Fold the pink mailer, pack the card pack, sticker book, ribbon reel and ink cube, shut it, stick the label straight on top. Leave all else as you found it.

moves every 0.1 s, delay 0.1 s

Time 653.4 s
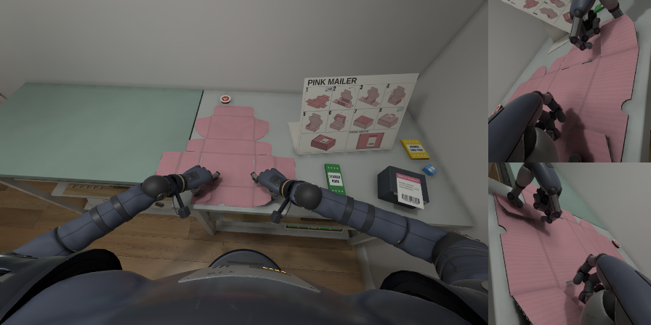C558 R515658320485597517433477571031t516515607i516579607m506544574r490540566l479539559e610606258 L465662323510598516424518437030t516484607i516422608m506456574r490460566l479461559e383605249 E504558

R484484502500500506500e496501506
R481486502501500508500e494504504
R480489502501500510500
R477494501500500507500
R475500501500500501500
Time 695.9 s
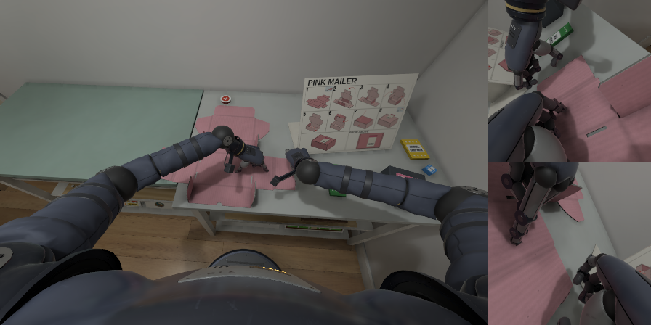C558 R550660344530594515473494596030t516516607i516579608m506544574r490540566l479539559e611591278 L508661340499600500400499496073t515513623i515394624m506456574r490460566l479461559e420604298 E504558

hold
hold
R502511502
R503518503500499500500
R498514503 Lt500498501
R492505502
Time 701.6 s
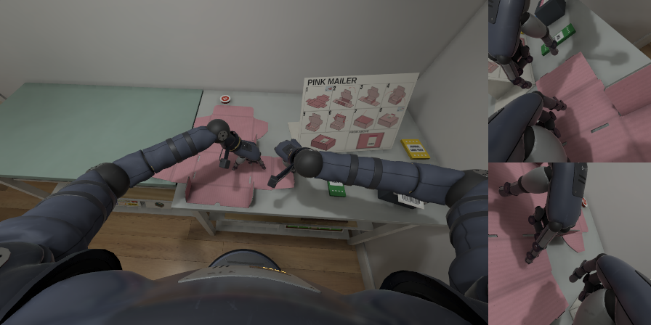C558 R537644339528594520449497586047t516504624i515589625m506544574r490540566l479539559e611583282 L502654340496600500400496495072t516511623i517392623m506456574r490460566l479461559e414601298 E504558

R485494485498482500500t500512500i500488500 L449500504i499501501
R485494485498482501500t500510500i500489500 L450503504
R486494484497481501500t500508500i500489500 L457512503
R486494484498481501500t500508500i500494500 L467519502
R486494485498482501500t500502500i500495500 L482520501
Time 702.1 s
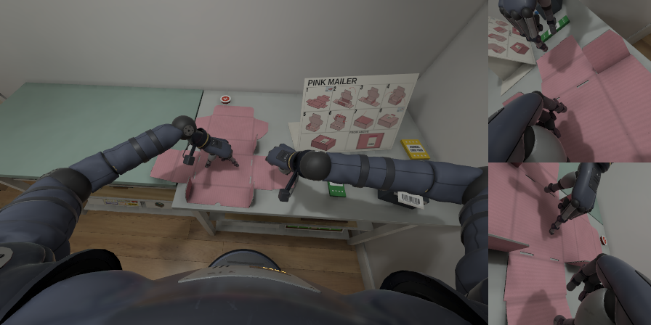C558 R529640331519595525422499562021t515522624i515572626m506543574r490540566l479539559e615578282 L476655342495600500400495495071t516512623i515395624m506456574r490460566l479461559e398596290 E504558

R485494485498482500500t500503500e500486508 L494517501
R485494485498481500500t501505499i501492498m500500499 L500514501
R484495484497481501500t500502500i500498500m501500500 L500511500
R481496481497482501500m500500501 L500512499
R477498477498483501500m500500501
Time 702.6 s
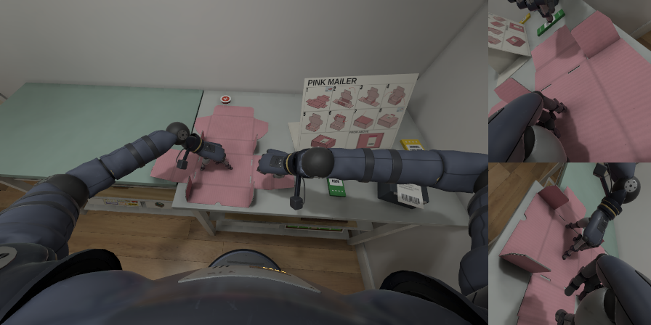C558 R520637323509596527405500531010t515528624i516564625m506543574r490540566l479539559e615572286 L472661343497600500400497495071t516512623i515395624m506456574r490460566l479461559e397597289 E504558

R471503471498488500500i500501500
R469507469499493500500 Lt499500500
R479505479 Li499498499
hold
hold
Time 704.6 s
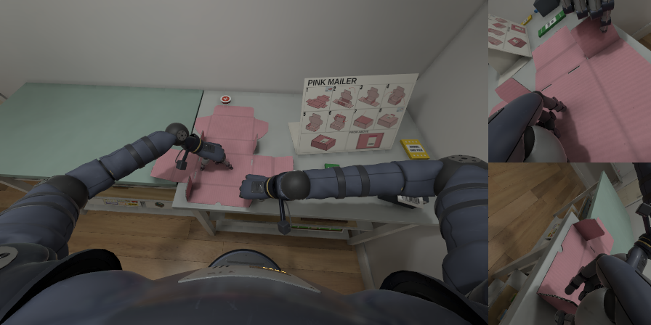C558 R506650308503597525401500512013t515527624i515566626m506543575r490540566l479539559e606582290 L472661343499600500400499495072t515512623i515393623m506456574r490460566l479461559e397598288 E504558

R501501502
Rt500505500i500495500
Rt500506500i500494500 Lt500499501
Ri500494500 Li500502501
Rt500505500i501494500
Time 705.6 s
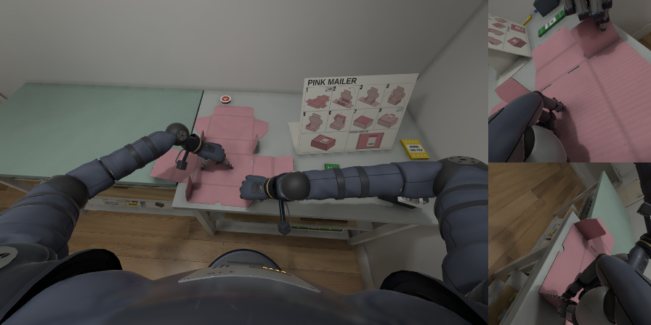C558 R506650308503597526401500513000t515538625i517554626m506543575r490540566l479539559e606582290 L472661343499600500400499495073t515512623i515393623m506456574r490460566l479461559e397598288 E504558

R499495509t501510496i502489496m500500498r500500499l500500499 Li501503501
R498489517t502520492i504480491m500500497r500500497l501500497 Lt501498501
R498488522t503526488i505475487m500500497
R499489523t502525489m500500497r500500497l501501497 L499510499
R500491524i505477488m500500497r500500497l501501497
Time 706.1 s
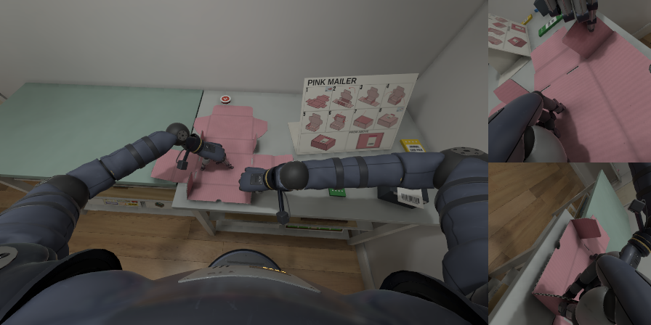C558 R505647314504597525401500513000t516539624i517551625m506543571r490540563l479539557e604579293 L472661344498600500400498494072t516512623i514394623m506456574r490460566l479461559e397598288 E504558

R500494525m500500497
R501498526m500500497r500501497l500500498 Li503503502
R502502527 Li504503502
R503507527m500500497r500501497l500500498 Lt500499500
R503511525 Li505505502
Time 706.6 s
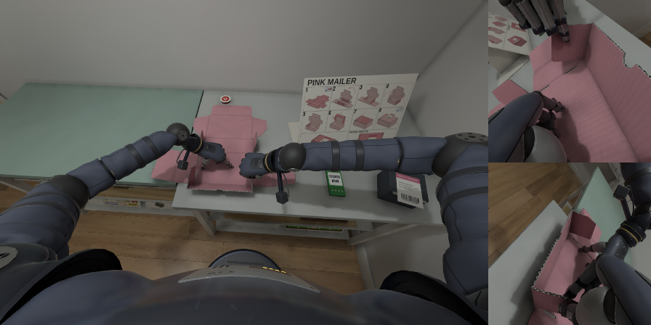C558 R506644326503597525401500512000t515539624i517550625m506544567r490541559l479540553e603573297 L472661344498600501400498494072t515511623i513392623m506456574r490460566l479461559e397598289 E504558

R503516522i504478489m500500497r500501498l500501498 Li505506503
R503518519t503519492i503483492l500501499
R503514512t502506498i501494498m500500501r500500501l500500501e494500504 Lt499500500i505506502
R502509504t501499500i499500500 Li505507503
Rt501498500i499502500 Li505508503
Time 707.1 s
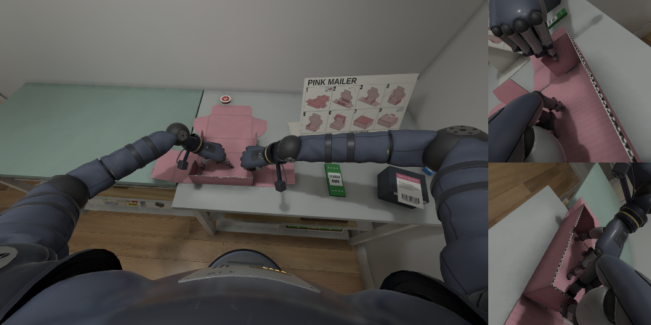C558 R506649335503597526401500512000t513538624i517551625m506544565r490542558l478540552e599571300 L472661344498600500400498494073t516512623i514392623m506456574r490460566l479461559e397598288 E504558

Rt501497500i499503499
Rt501496500i500504500
Rt501489500i499513500m500500503r500499503l500500502 Li505509504
Rt501492500r500498503l500500503 Li506509504
Rm500500509r500498503l500500503 Li506510504
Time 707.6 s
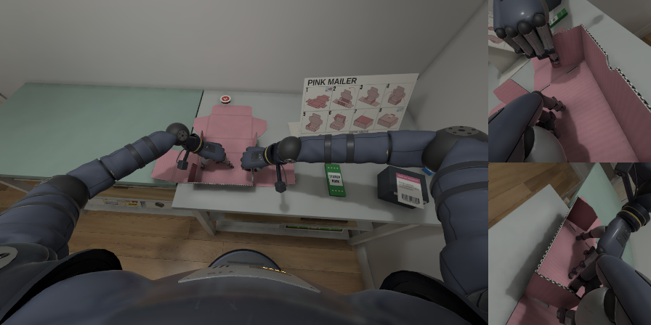C558 R507650335503597526401500513008t515529624i516561625m506544566r490541560l478540554e599572300 L472661344498600500400498493073t516512623i515392623m506456574r490460566l479461559e397598288 E504558

Rm500500510r500499503l500500503
R501500502m500501509 Lt499499499
R501484508500500500500m499501507r500500502 Li505510503
R502467518502500500500m499501506r500500502l501500501
R504471533505500499500m500500501 Lt499498501
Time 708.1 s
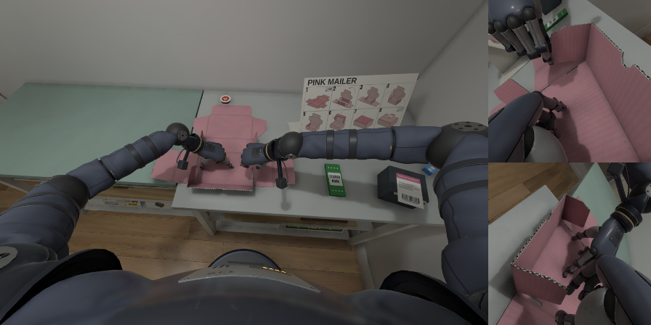C558 R507644337503596526401500513013t515527624i516566625m506544577r490539564l478540558e599569300 L472661344499600501400499493072t515512622i516393623m506456574r490460566l479461559e397598288 E504558

R505486544508500499500m500500498r500501501l501500501 Lt500497501i504511504
R505496550509500499500r500501501 Lt500496501
R506500552510500499500m500500498l500499501e486495509
R507501552511500498500m500500498e485495509 Li503511504
R507501548510500498500 Li503511504
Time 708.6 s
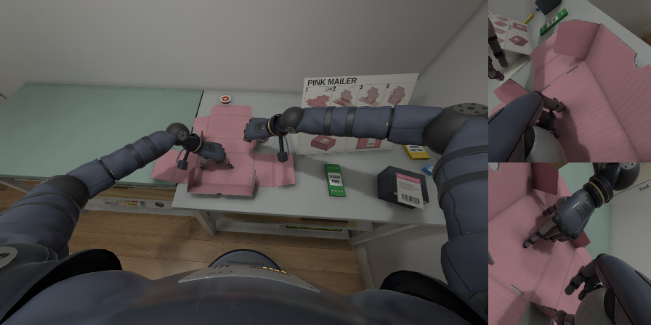C558 R510638363505591541401500513013t515527624i516566625m506544576r490540566l479539559e595562304 L472661344498600500400498493070t515510623i516394624m506456574r490460566l479461559e397598288 E504558

R504501530506500499500
Lt501498501
hold
R500500500
Lt501498500
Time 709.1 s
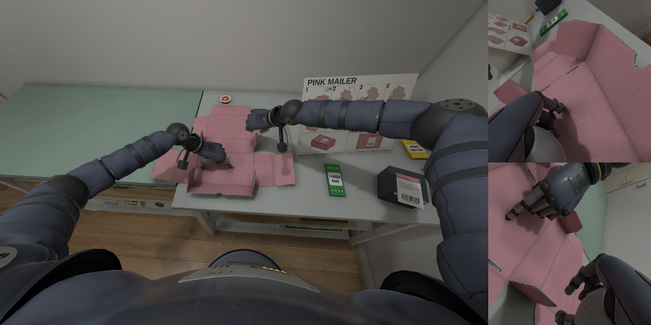C558 R512638373506588548401500513013t515527624i516566625m506544575r490540566l479539559e591562307 L472661344498600501400499494069t515510623i516395624m506456574r490460566l479461559e397598288 E504558

hold
Li503510503
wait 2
Lt501499501i503509503
Li503508503
hold
Lt501499500
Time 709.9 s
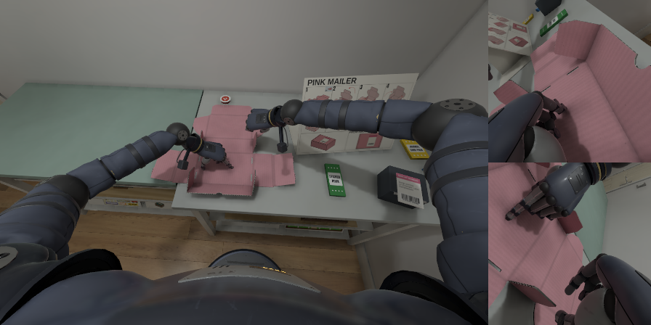C558 R512638373506588548401500513013t515527624i516566625m506544575r490540566l479539559e591562306 L472661344499600501400499494068t515509623i516395624m506456574r490460566l479461559e397598288 E504558

Li502508503
hold
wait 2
R499516505500498500500
R498531509500496500500
R499532507500497500500 Lt502499500i504508502
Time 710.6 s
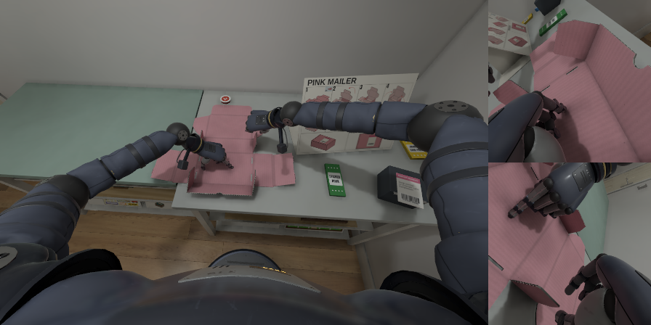C558 R512643374505588548401500511013t515527624i516566625m506544575r490540566l479539559e590563307 L472661344498600501400498494068t515508623i515395624m506456574r490460566l479461559e397598289 E504558

R499523504
R500512501 Lt501500500
Lt501500500i503507502
hold
Rt500504500i499498500
hold
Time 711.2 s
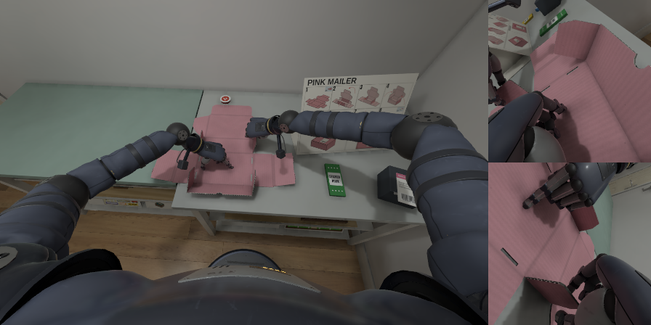C558 R511651375504587548400500509013t515527624i516566625m506544575r490540566l479539559e586570307 L472661344498600501400499494068t516509623i515396624m506456574r490460566l479461559e397598288 E504558

Rt500504500i500497500 Li503506501
Rt500504500i500497500 Li503505501
Ri500497500 Li503504501
Rt500504500i500497500 Li503503501
Rt500504500i501497500
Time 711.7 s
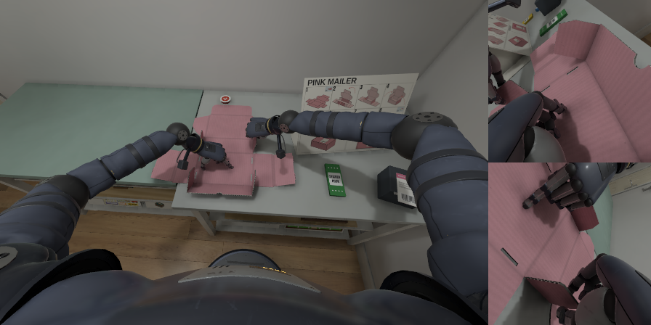C558 R511651375505587548400500509005t515533624i515562625m506544575r490540566l479539559e586570307 L472661344498600501400498494068t516509623i515396624m506456574r490460566l479461559e397598288 E504558

Rt500504500i501496500 Li503502500
Rt499504500
Rt500504500i500497500 Li503501500
Rt500504500i500497500
Rt500504500i500496500 Li503500500
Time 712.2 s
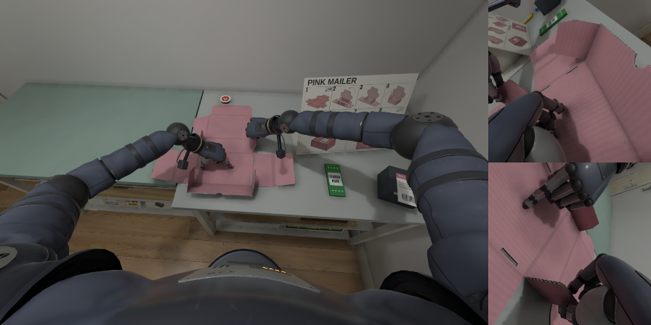C558 R511651375505587548400500509000t515539624i516557625m506544575r490540566l479539559e586570307 L472661344498600501400498494068t516508623i515395624m506456574r490460566l479461559e397598288 E504558

Rt500499500i500497500 Li503500500
Rt501511496i502490496m500500498r500500499l500500499 Li503500500
Rt503522490i504480490m500500497r500500497l501500497 Li503499500
Rt504531484i505473485m500500497
R499500499m500500497r500500497l501501497 Li503499499
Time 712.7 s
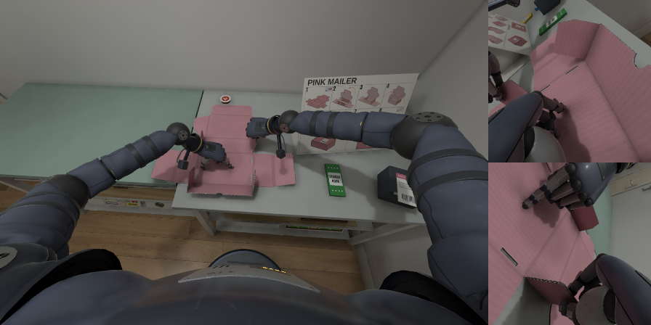C558 R511651375505587548400500509000t515541624i516554625m506544572r490540564l479539557e586570307 L472661344498600500400498494068t516508623i515393623m506456574r490460566l479461559e397598288 E504558

R498494493t503528486m500500497r500500497e502491502
R496489487499500500500m500500497r500500497l500500498e506487501
R495487483497500500500m500500497r500500497l500500498e510488498
R495488481496500501500e509491498
R496490480495500501500m500500497r500501497l500501498
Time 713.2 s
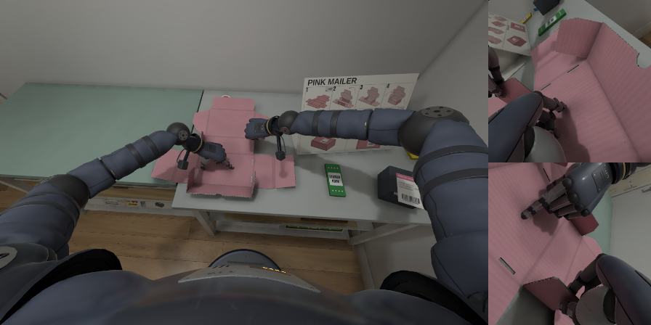C558 R510647370505588547400501509000t515542624i517554625m506544568r490540560l479540554e588566307 L472661343498600500400498494068t516507623i517393623m506456574r490460566l479461559e397598288 E504558

R496493478494499501500
R496496477493499501500t504527486m500500497l500501498
R496500477492500500500m500500497r499501499
R497505477491500500500
R498510478491499501500 Li498500499
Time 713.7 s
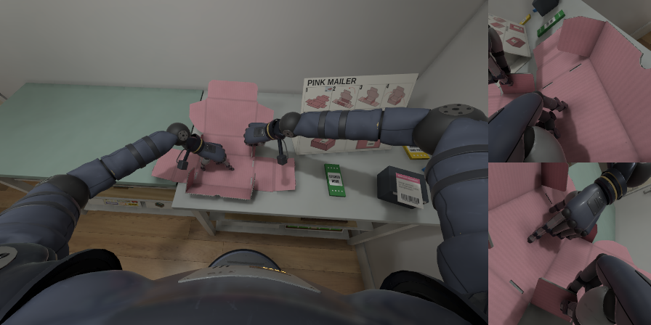C558 R509645359503593538400500509000t514543623i517554625m506544564r490541557l478541551e592564305 L472661343498600500400498495068t516508623i520392623m506456574r490460566l479461559e397598289 E504558

R498515479490499501500m500501499r500502499
R499518482489500500500 Li497500499
R500516489 Li497500499
R500512496496499499500 Li496500499
Li495500499
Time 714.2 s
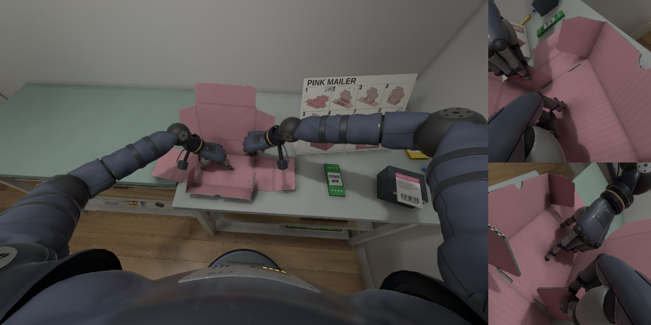C558 R508648351501597525400499509000t515543623i517555625m506545562r490543556l478541551e593565305 L472661343498600500400498495068t515508623i518392623m506456574r490460566l479461559e397598289 E504558

Li495500499
hold
Li496500499
Lt503500500i496500499
Rt504525488i505472485l500501500 Li496500499
Li496500499
Lt504500500i496500499
Li496500499
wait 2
